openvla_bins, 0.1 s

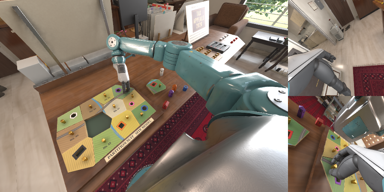R -104 -42 538, -9 64 76, 26 75 -61, 17, tips 15 30 124, 24 62 125, 5 63 125. L -390 433 -180, 0 62 78, 98 16 -13, 96, tips 15 12 123, 21 -106 124, 4 -106 125. Base. Head -39 52. Camera 437, 0 -62 -78

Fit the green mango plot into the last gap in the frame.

128 128 128 128 128 128 62 128 128 128 128 128 128 128 128 128 128 128 128 128 128 128 255 128 128 128 128 128 128 128 128 128 128 128 128 128 128
